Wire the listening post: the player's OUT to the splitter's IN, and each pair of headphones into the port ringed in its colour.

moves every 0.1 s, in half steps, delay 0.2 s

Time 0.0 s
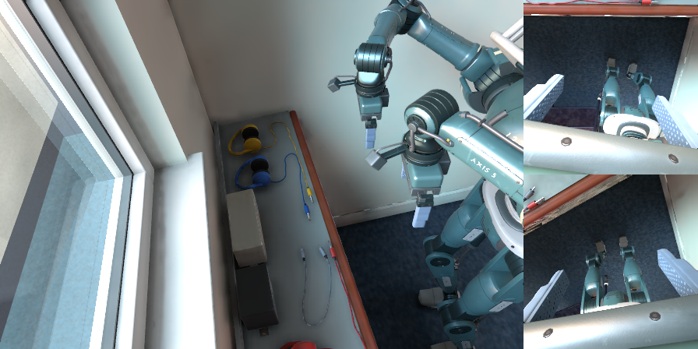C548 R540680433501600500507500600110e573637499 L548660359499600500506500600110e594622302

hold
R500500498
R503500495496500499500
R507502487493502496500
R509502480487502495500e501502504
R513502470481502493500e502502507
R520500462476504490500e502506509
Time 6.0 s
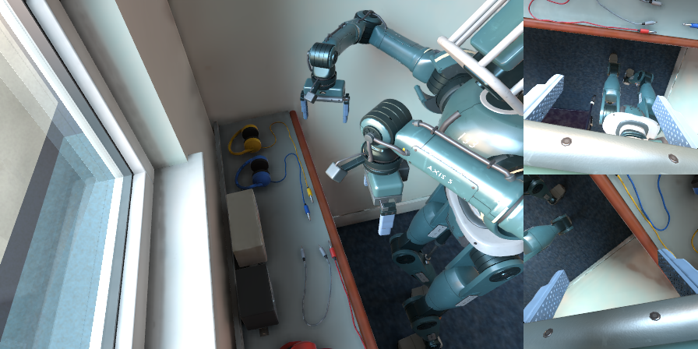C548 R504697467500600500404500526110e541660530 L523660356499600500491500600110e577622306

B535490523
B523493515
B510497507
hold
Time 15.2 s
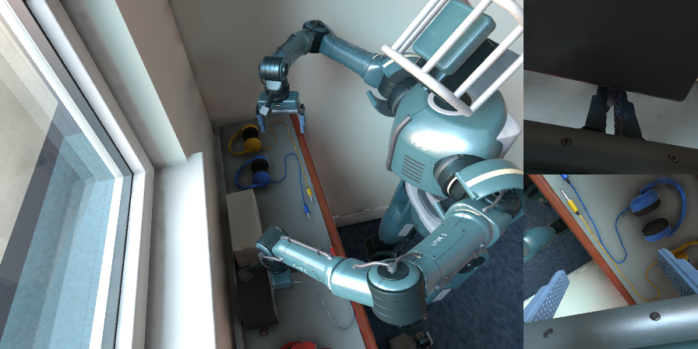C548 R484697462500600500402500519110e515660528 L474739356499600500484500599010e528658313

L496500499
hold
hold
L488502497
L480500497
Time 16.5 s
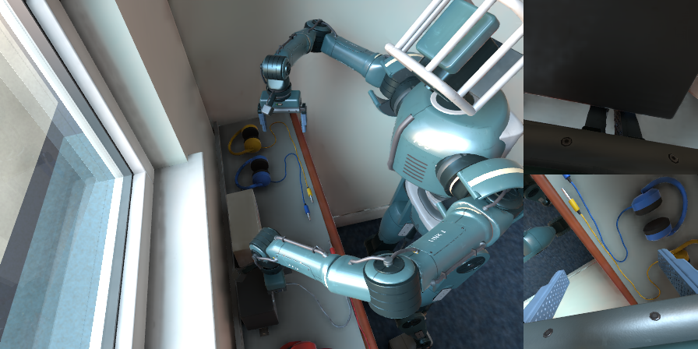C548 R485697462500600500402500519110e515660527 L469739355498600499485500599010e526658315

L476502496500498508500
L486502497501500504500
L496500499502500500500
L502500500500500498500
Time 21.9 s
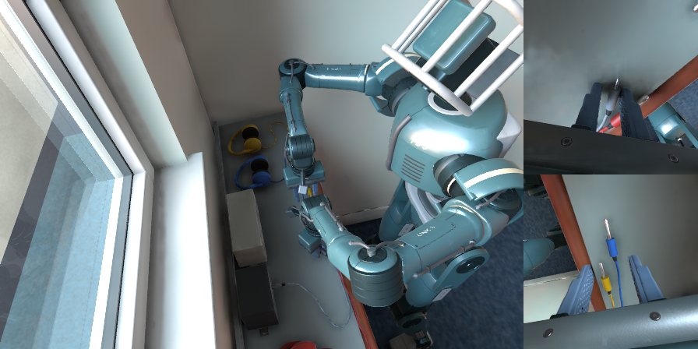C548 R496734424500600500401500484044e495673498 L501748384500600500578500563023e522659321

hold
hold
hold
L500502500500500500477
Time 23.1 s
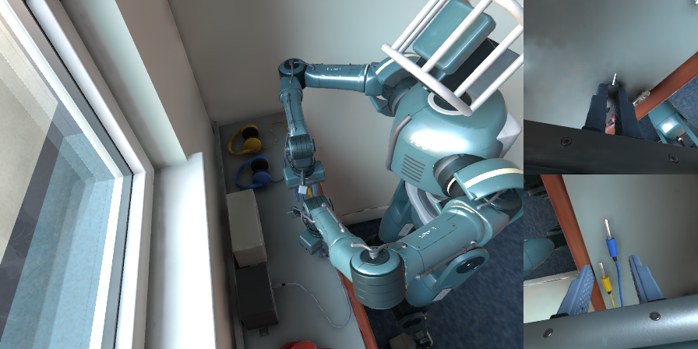C548 R496734424500600500401500484044e495673498 L501747383500600500578500563010e524658319

L467454492500446500500e508476502
L459458490500438500500e505478505
L451466488500436500500e500486508
L445478489500436498500e495490511
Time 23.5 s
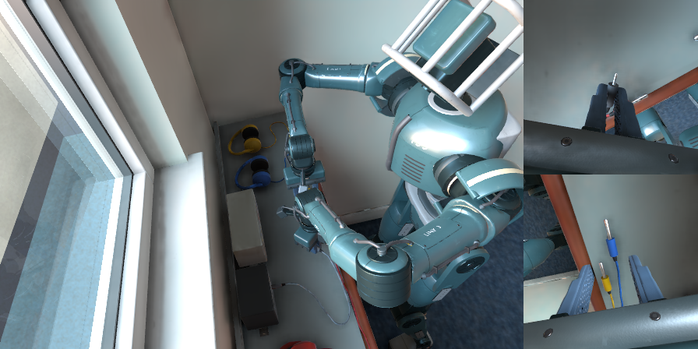C548 R496734424500600500401500484044e495674498 L495737381500600500553500585010e525653319

L444486486500436498500
L446494487498442500500
L451498488498450500500
L461500491500464500500
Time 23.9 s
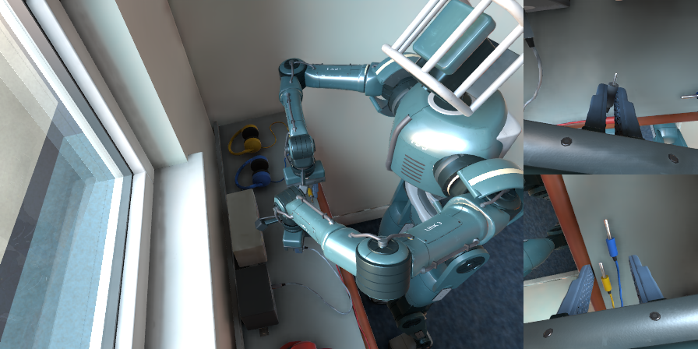C548 R496734424500600500401500484044e495673498 L483732379501600500506500600010e524652322

L471502493500484502500
L483502496500496502500
L492500498
L498500500500500500500
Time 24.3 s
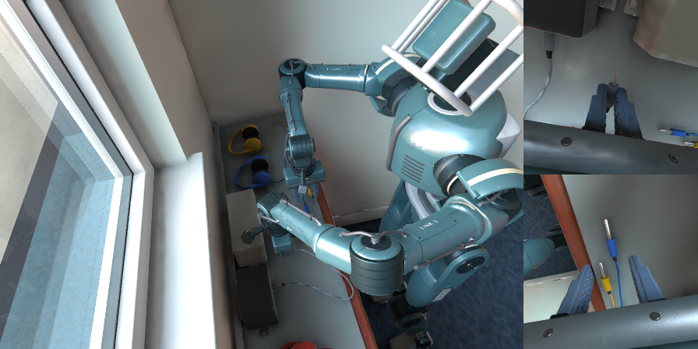C548 R496734424500600500401500484044e495673498 L475732377500600500484500599010e522653324

L500500500
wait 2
L499502506
L497506514
L496514526
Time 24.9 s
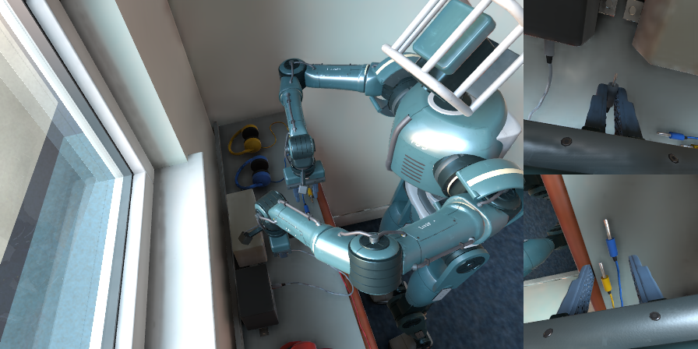C548 R496734424500600500401500484044e495673498 L475732377500600500484500599010e522654324

L494522535e482506533
L492526543500500502500
L487524544
L483518529
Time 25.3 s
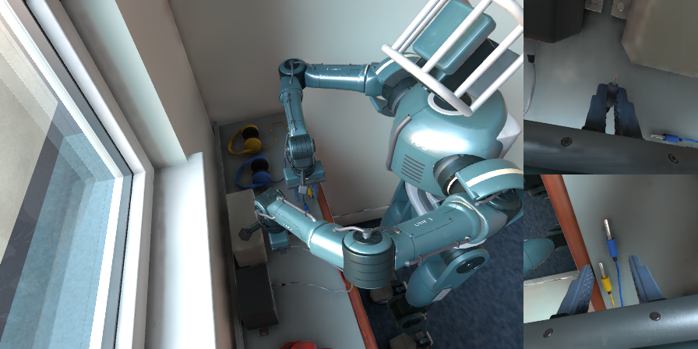C548 R496734424500600500401500484044e495674498 L474736383500600500484500599010e518655331

L479508511
L481502502
L484500496
L486500497
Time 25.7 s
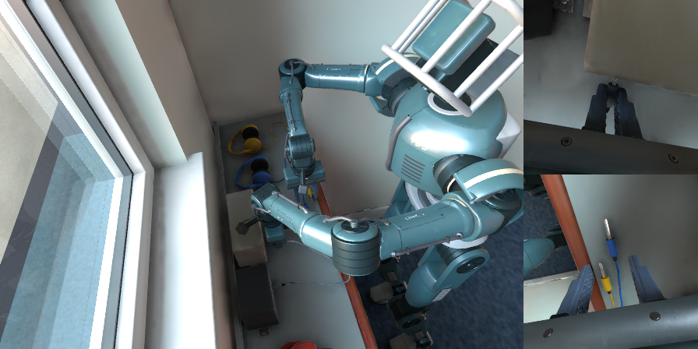C548 R496734424500600500401500484044e495673498 L469739388500600500484500599010e516658335

L488500499
hold
L498500500
hold
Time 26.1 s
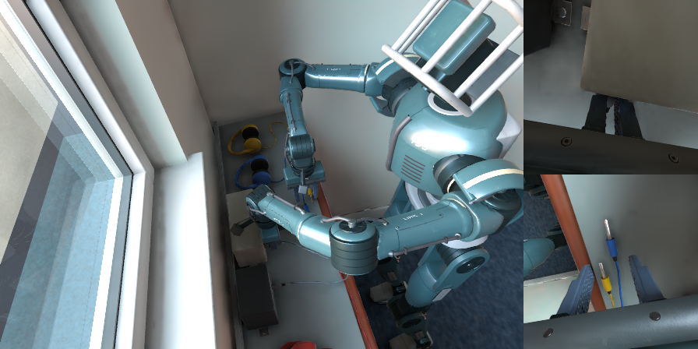C548 R496734424500600500401500484044e495673498 L467739388499600500484500599010e515659336

hold
L490500498
L483500496
L472502495499500506500
L463502493500500510500
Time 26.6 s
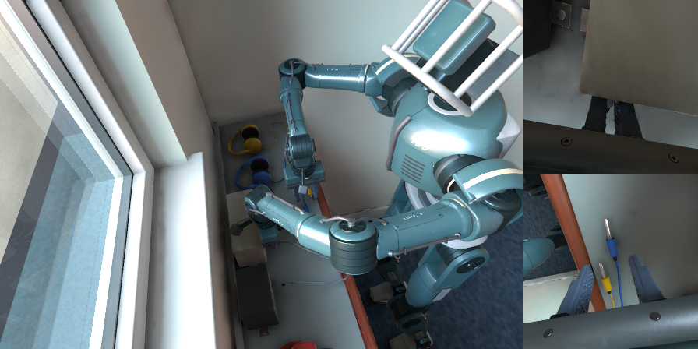C548 R496734424500600500401500484044e496673498 L466739388501600500485500599010e515660337

L463502493499500512500
L459502492
L459502492499498512500
L468502494
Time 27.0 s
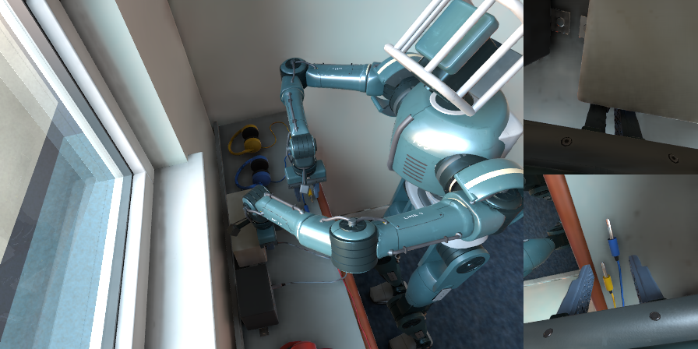C548 R497734424500600500401500484044e496674498 L465739388498600499485501599010e515661338

L479502495501500506500e502492500
L492500498501500502500
L500500500500500500500
L506500501500500498500
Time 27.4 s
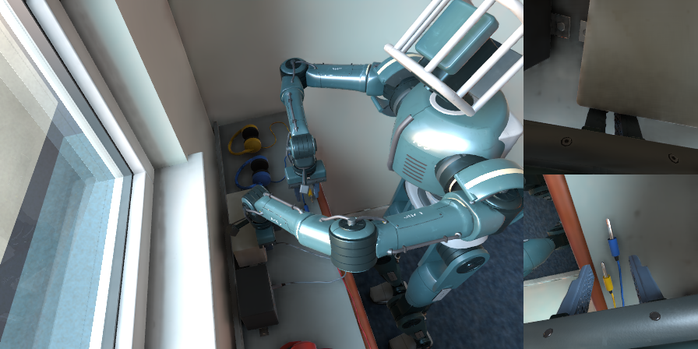C548 R496734424500600500401500484044e495674499 L464739388498600499485500599010e515660337

L506500501
hold
L506500501500500498500
hold
L502500500500500500500
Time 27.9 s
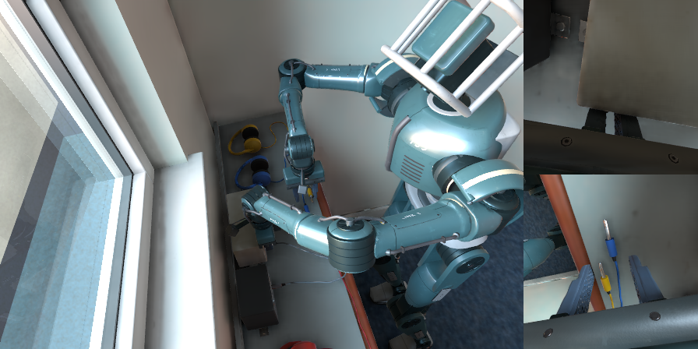C548 R496734424500600500401500484044e495674498 L464739388498600500485500599010e515660337

hold
hold
hold
L500500500
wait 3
R500500500500500500481 L500500500500500500534
hold
hold
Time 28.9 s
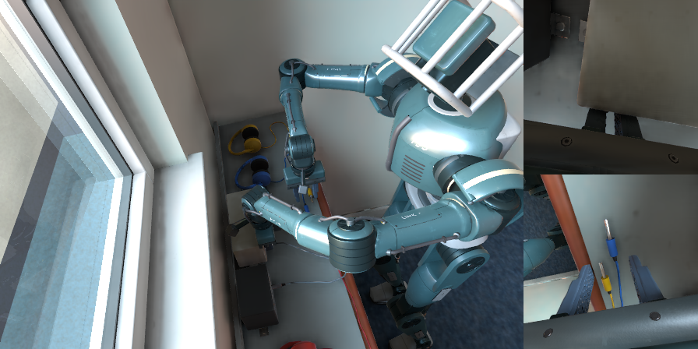C548 R496734424500600500401500484043e495674498 L464739388498600500485500599014e515660337

hold
hold
hold
hold
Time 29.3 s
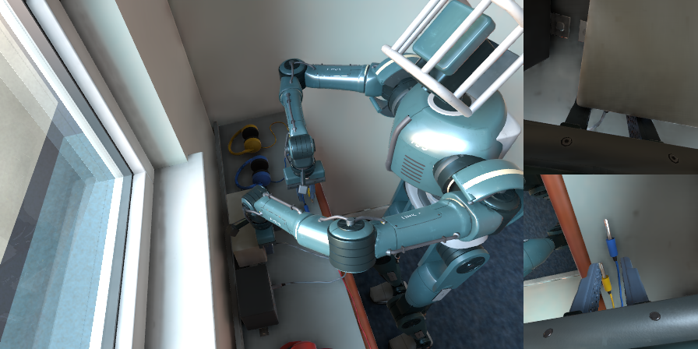C548 R496734424500600500401500484025e495674498 L464739388498600500485500599044e515660337

R500504500 L504494501
R500508500 L510484500500500498500
R500516498 L518468500500502498500
R499528498 L527454498500508498500
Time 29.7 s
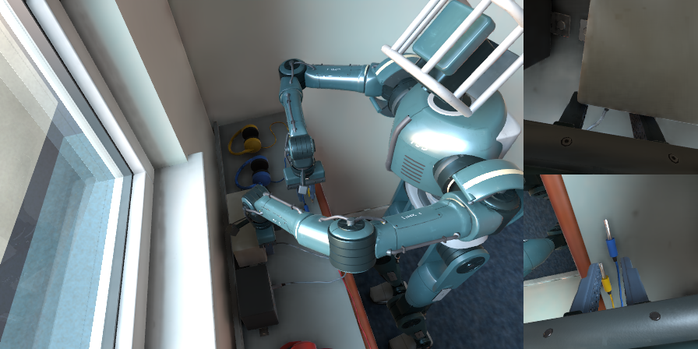C548 R496735424500600500401500484025e495674498 L466736388499600500485500599044e515659337

R499538498 L538450497500526500500
R499546498 L551458494500548500500
R499546498 L562474492500562498500e523478464
R498540500 L566486491500566498500e523484464
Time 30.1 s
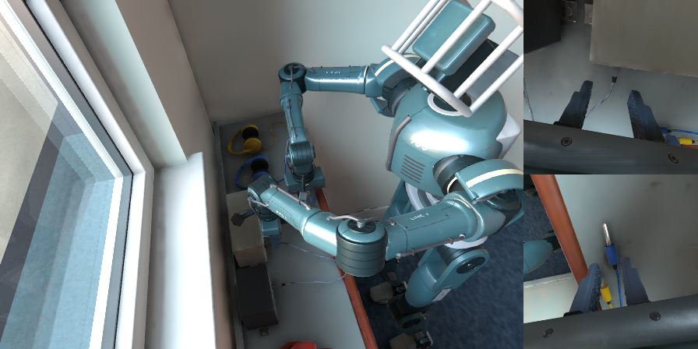C548 R496743424500600500401500484025e495678498 L474728387499600500505500600044e519653330

R500530500 L568498492500566500500e523490464
R500518500 L566504491500566500500
R500508500 L566510489500566498500
L566514489500566498500
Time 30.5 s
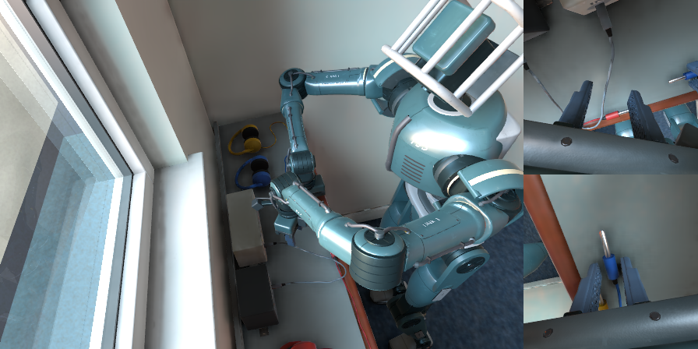C548 R495750423500600500401500484025e495682497 L488726385500600500553500585044e524651322

L564518491500566500500e517504473
L562522490500566500500
L558522491498560500500
L549520493498552500500
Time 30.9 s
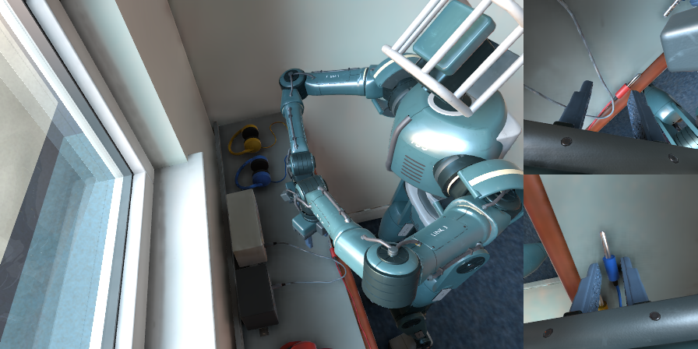C548 R495750423500600500401500484025e495682497 L504731382500600500590500543044e528652316

L536516494500538498500
L524512495500524498500
L513508497500512500500
hold
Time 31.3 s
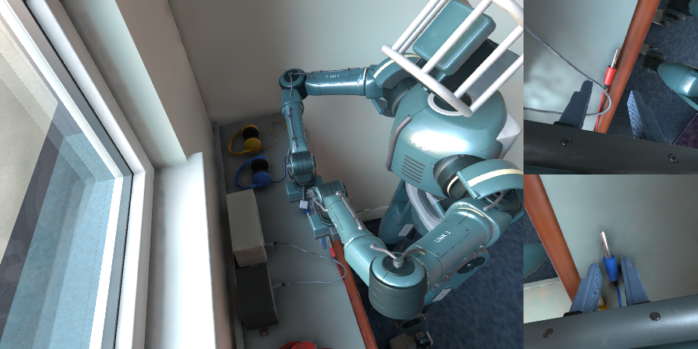C548 R495750423500600500401500484025e495682497 L511734381500600499598500519044e529655313

hold
R500502500500500502475
hold
hold
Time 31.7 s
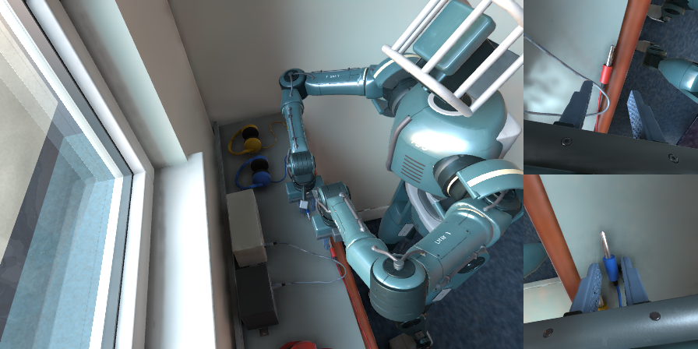C548 R496750424500600500401500484019e495682497 L512734381500600499598500518044e529655313

R496504499500502500500
hold
R496498501
R496488501
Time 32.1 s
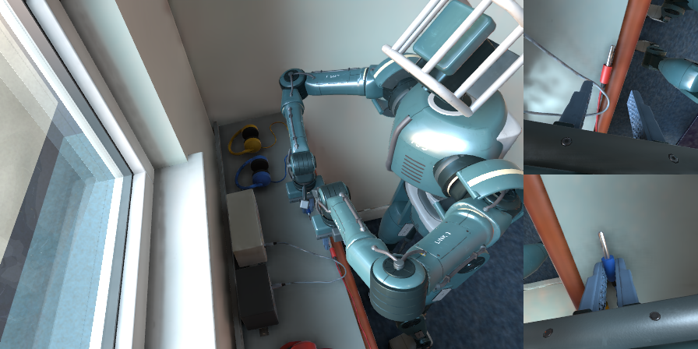C548 R496750423500600500401500485012e495682497 L512734381500600499598500518044e529655313

R493474502500510500500
R490464506500524500500
R486462509500540500500
R481464510500556500500
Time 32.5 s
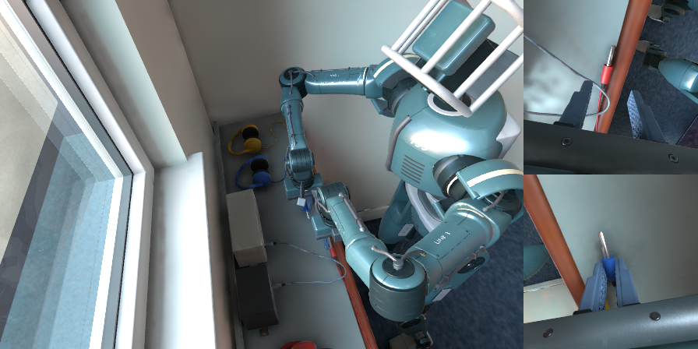C548 R494744424500600500400500497012e496680498 L512734381500600499598500518044e529655313

R476466513500564500500e503478513
R474470512498564500500
R470474515498564500500
R467478517500566500500
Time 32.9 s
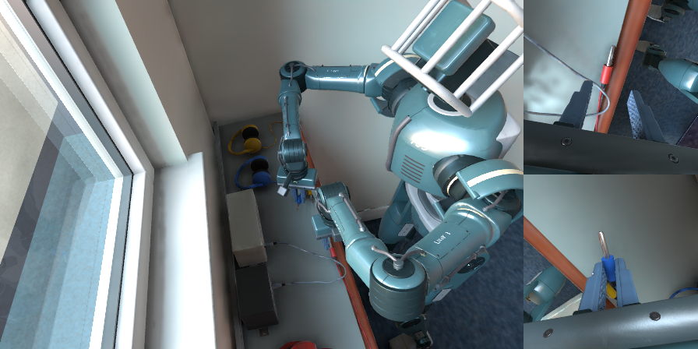C548 R489737427500600500407500538012e496676501 L512734381500600499598500518044e529655313

R465482516500564500500
R463486518500564500500
R462490520500566500500
R464494520500564500500e502494509
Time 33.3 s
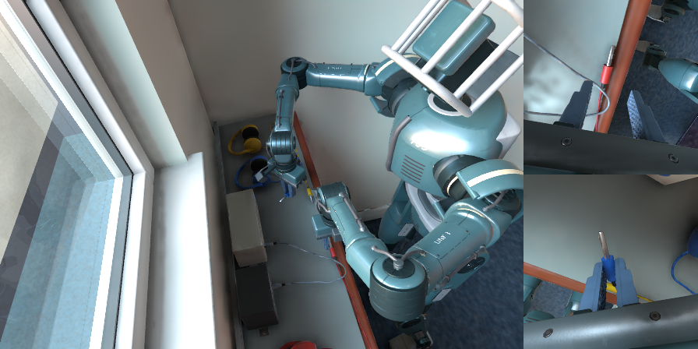C548 R481733431500600500437500578012e497675504 L512734381500600499598500518044e529655313

R465496516500558500500e503492505
R468498515500550500500e502498507
R474500514500534500500e502502507
R479500511500516500500e501498502
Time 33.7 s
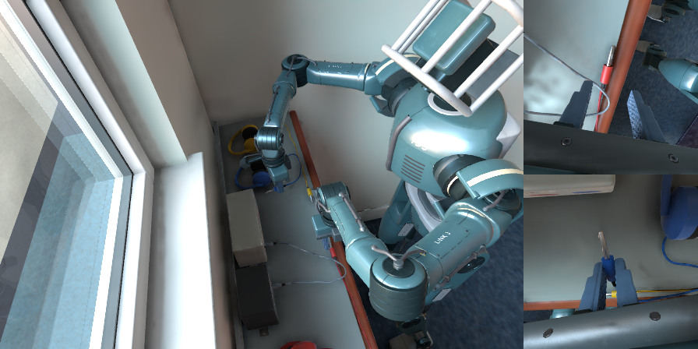C548 R474732435500600500477500597012e498674505 L512735381500600499598500518044e529655313

R486500507
R493500502
R498500501500500500500
hold
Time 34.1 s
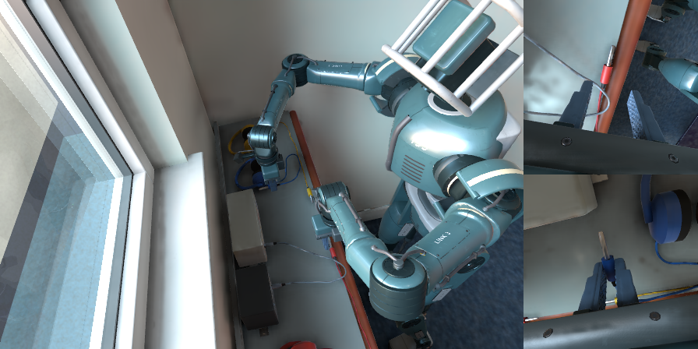C548 R471732436500600500484500599012e498674505 L512734381500600499598500518044e529655313

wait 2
R503504497
R504510491
R507518481
R507526473500502500500
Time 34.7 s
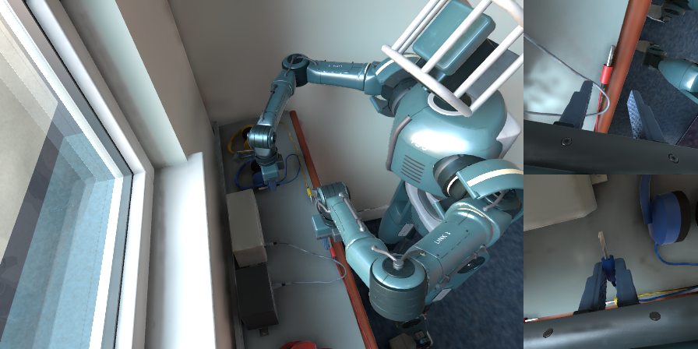C548 R471733436501600500484500599012e498674505 L512734381500600499598500518044e529655313

R506530468
R504530468
R495522476
R485510486
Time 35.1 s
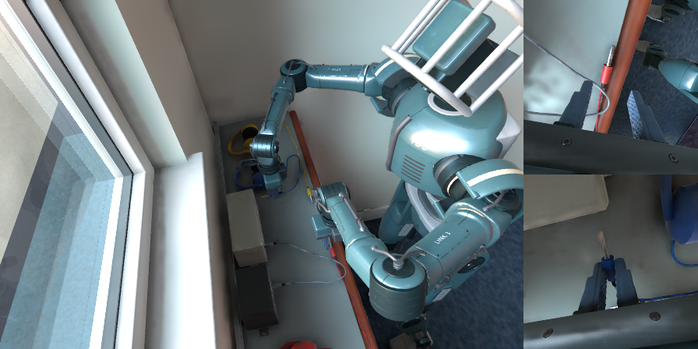C548 R472739430501600501485500599012e496678499 L512734381500600499598500518044e529655313

R483504494
R484500496
R484500496
R486500499
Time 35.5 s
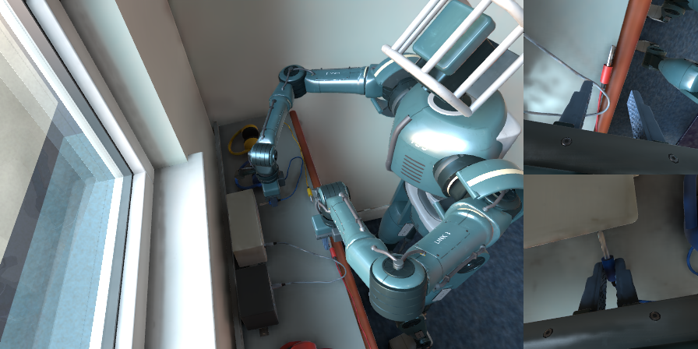C548 R469741427501600500485500599012e495678496 L512734381500600499598500518044e529655313

R490500500
hold
R500498500
hold
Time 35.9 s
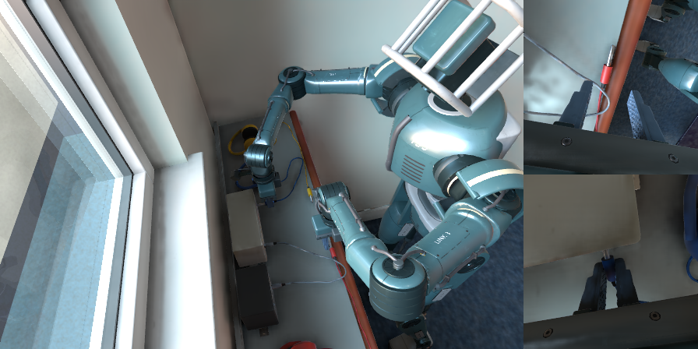C548 R467741427501600500485500599012e495679495 L512734381500600499598500518044e529655313

R498498500
R490498498
R480500497
R472500495
R468500494
